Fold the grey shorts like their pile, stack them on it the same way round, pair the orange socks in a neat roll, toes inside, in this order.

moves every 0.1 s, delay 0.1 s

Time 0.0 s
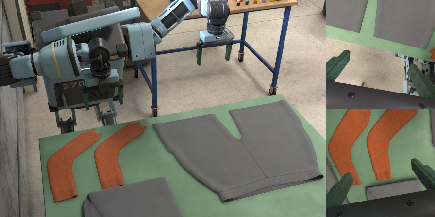C537 R451720548499600500595501530110e375676537 L553708605500600500405500469110e540667680

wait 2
B500502500
B501505501
B501507502
B501509502
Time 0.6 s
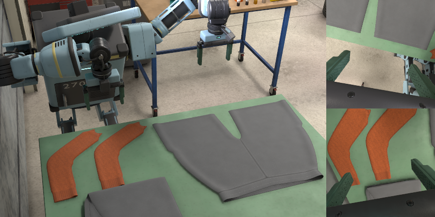C537 R452720548500600500595500531110e376676538 L554708606500600500405500468110e541667681

B501511502
B502512502
B502514503
B502517504
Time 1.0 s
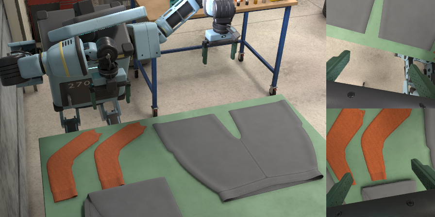C537 R458720549499600500595500531110e381676538 L559708607500600500405500468110e545667682

B502519504
B503521504
B503522504
B503524505
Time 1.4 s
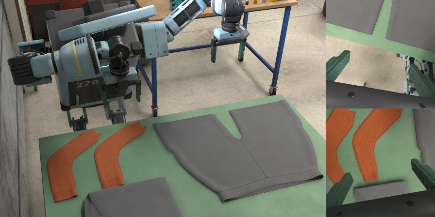C537 R467720552499600500595500532110e391676539 L568708611500600500406500467110e553667685

B503526505
B504528506
B504529506
B504530506
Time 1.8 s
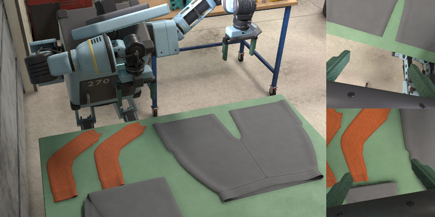C537 R481720555499600500594500534110e404676541 L581708616500600500406500465110e564667690

B504531506
B504533507
B504534507
B504535507
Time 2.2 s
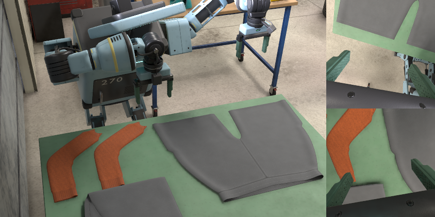C537 R496720559499600500593500536110e420676544 L595708622500600500407500463110e576667695

B504537507
B505538508
B505538508
B505538508
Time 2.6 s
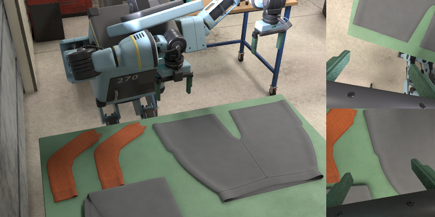C537 R515720564499600500593501538110e438676547 L612708629500600500408500461110e591667702

B505539508
B505539508
B505540508
B505540508
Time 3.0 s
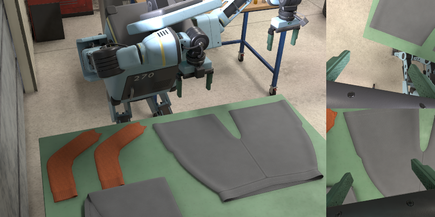C537 R534720570499600500592501540110e457676551 L629708637500600500409500459110e607667710

B505540508
B505540508
B505540508
B505540508
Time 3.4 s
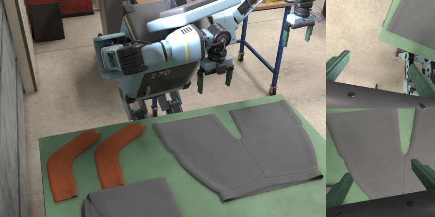C537 R553720576499600500591501542110e477676556 L647708646500600500410500457110e623667718

B505539508
B505538508
B504538508
B504538508
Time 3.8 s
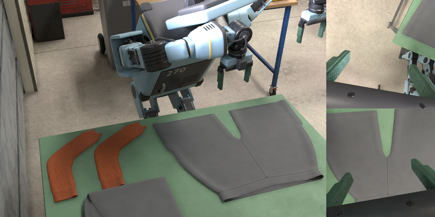C537 R572720583499600500589501545110e497676561 L664708655500600500411500454110e638667727

B505537507
B505535507
B504534507
B504533507
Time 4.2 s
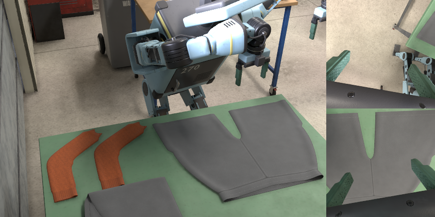C537 R590720590499600500588501547110e515676566 L680709664500600500412500452110e652667735

B504532506
B504531506
B504530506
B504528506
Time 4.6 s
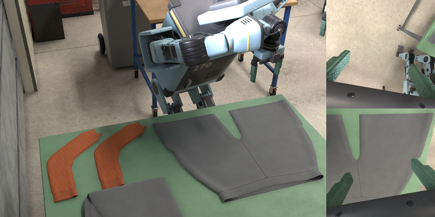C537 R605720596499600500587501548110e531676571 L693708672500600500413500451110e665667743

B503527506
B503525505
B503523504
B503521504
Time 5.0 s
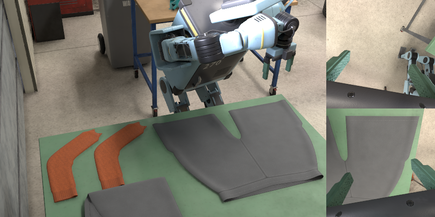C537 R617720602499600500587501550110e544676575 L705708679500600500414500449110e675667749

B502519504
B502517504
B502516503
B502514503
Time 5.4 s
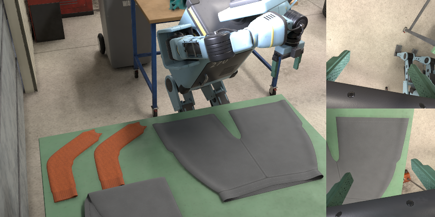C537 R625720606499600500586501551110e553676578 L712708684500600500415500448110e682667754

B502511502
B501509502
B501507502
B501505501
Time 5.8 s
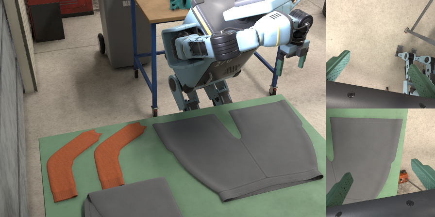C537 R630720608499600500586501551110e559676580 L717708687500600500415500448110e687667757

B500503500
hold
hold
hold
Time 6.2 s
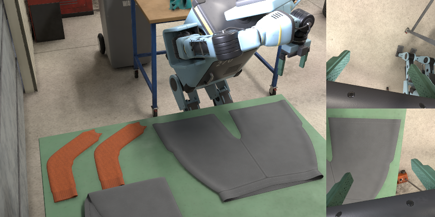C537 R632720609499600500586501552110e560676581 L718708688500600500415500447110e688667758

hold
R501504493499501500496
R501508485498501499492
R502510480498501499500
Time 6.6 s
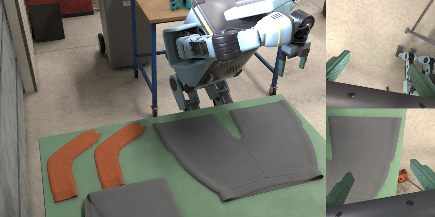C537 R632721606500600499586501551102e560677581 L718708688500600500415500447110e688667758

R502511478498502499496
R502512476497502499500
R502514474497502498496
R503515472496502498500
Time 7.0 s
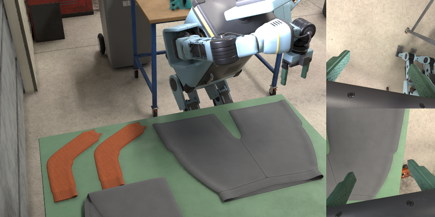C537 R633726597501600495587501549094e558680578 L718708688500600500415500447110e688667758

R503515470496502498496
R503516470496502499500e496506496
R503517468496503499496e495506496
R503516467496503498500e496509495
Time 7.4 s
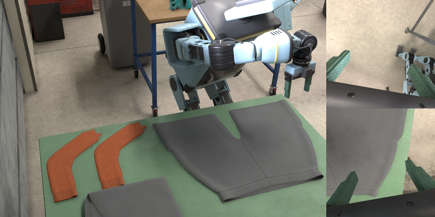C537 R634733583503599490589502546086e556684576 L718708688500600500415500447110e688667758

R503517466496503498496e496510495
R503519465496502498500e497509496
R503518466496502498497e498511496
R503518466495503498500e500513496
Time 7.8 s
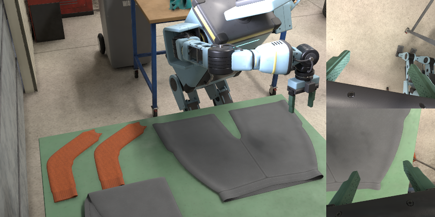C537 R636741568506599484591501542079e555688574 L718709688500600500415500447110e688667758

R503518465495503498496e500511497
R503518465496503498500
R503518466496503498496
R503517468496502498500
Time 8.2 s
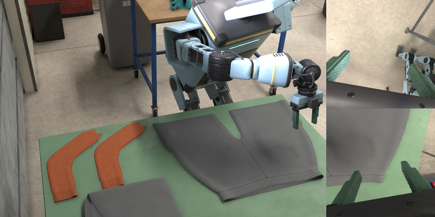C537 R637749553508597478592501538071e556693572 L718708688500600500415500447110e688667758

R503516468496502498496
R502516469496502498500
R502516471496502498496
R502515472496502498500
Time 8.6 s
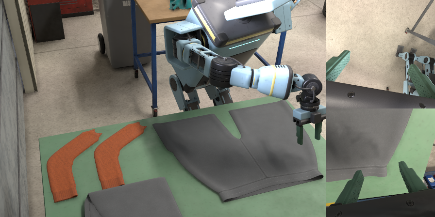C537 R638756539510596472594501535063e558699572 L718708688500600500415500447110e688667758

R502513473496502499496e507507503
R502513476497502499500
R502511478497502498496
R501511480497502499500
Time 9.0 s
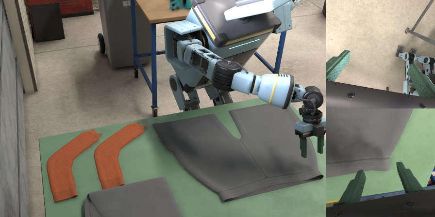C537 R640762528511594467595500532055e561703573 L718708688500600500415500447110e688667758

R501508484498501499500
R501505491
R500502497499501500500
hold
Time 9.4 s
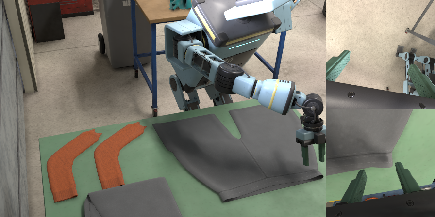C537 R640765522512593465595500531055e564707574 L718708688500600500415500447110e688667758

R501499500
hold
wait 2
L500501500
L501503501499499501500
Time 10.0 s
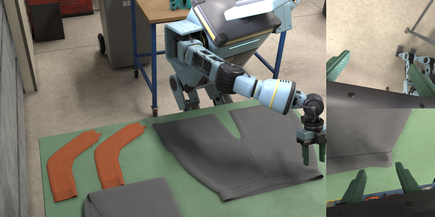C537 R640765522511593464595500530055e564707574 L718708688500600500415500447110e688667758

L501506501498498502500
L502510501498497503500e506512504
L502513501498496504500e508517505
L502517500497496504500e509520506
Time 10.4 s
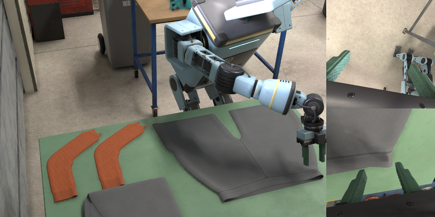C537 R640765522511593464595500530055e564707574 L718711688497600498416497445110e689670759

L501520498496496505500e510523506
L500523496496495506500e512527505
L498526493496495507500e514531503
R500500500 L496528489496495508500e515533500
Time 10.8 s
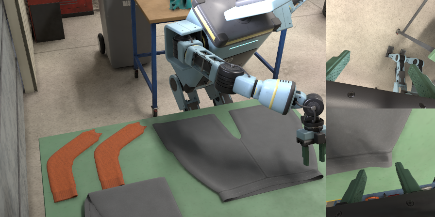C537 R640765522511593464595500530055e564707574 L718720687490599492421487440110e694680762

L494529485496496509500e517535495
L490530480496497509500e518538491
L486530474497498509500e518537487
L482529469497500509500e519538481
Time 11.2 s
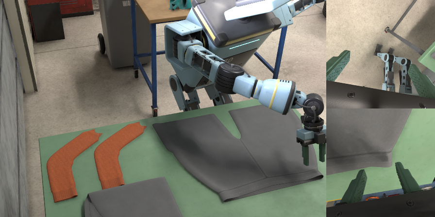C537 R640765522511593464595500530055e564707574 L716733681477596485428473436110e701696760

L478527465498501508500e518537476
L473523462498502507500e518534470
L469520460499503506500e517530466
L465517458500505505500e515526460
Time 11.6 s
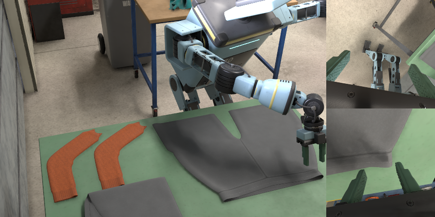C537 R640765522511593464595500530055e564707574 L706745666465592482431462438110e709712749

L461513458500506504500e513521456
L458510459501506502500e511514452
L456506461501507500500e509507450
L454503465502508498500e506503449
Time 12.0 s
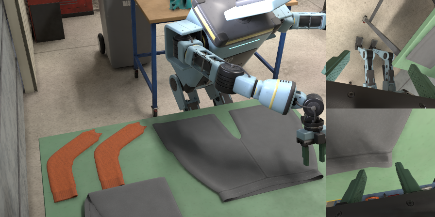C537 R640765522511593464595500530055e564707574 L689751648459590486429458443110e715721730

L454502469502508496500e502499447
L456501473501508494500e499494450
L457501478501508493500e496489452
L460501482501507492500e493485453
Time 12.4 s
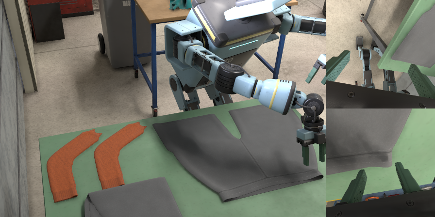C537 R640765522511593464595500530055e564707574 L669752633463593494420464452110e717720706

L463501485501506491500e492482458
L467502489501506490500e489481460
L471502492501506490500e487480463
L476502494500505490500e487480469
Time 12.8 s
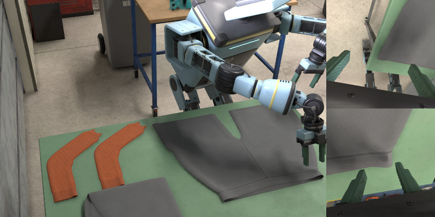C537 R640765522511593464595500530055e564707574 L652753627475597499411477460110e713713686

L480502496499504491500e487479475
L483502497499503492500e487481478
L486503498500503492500e488485480
L490503499500503493500e489487483
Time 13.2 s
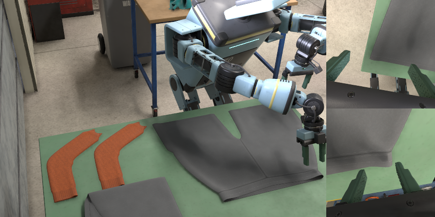C537 R640765522511593464595500530055e564707574 L643754624489599500407490466110e707704674

L493501499499502494500e490487488
L495501499499501496500e492491491
L497501499500501497500e495494494
hold
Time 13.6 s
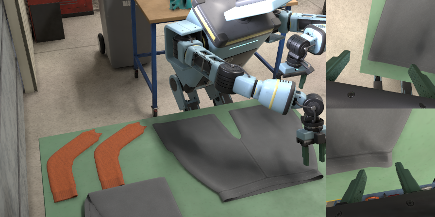C537 R640765522511593464595500530055e564707574 L639755624499600500405499469110e703699668

hold
L500500500
hold
hold
R500502500 L500503500500500500493
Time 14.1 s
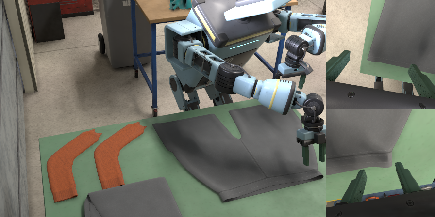C537 R640765522511593464595500530055e564707574 L639755624500600500405500470110e702698668

R500503500 L499507500500500500486
R500505499 L499510500
R500506499 L500511500500500500493
R500506500 L500512500
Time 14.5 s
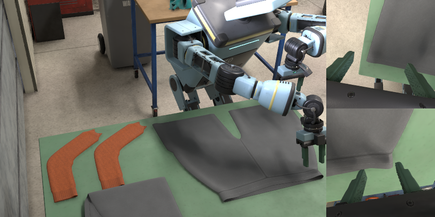C537 R640767522511593464595500530055e564708574 L638758624500600500405500470090e702700667

R500506500 L499513500500500500494
R499507499 L499514500
R499507499 L499515500500500500493
R500507499 L499515500
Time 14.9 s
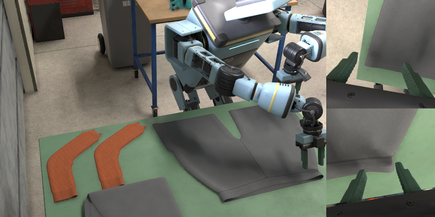C537 R640769521511593464595500530055e564710574 L638764624500600500405500469077e702703666

R500507499 L499515500499500500493
R500507499 L499514499
R500506500 L500513500500499500493
R500506500 L500512500
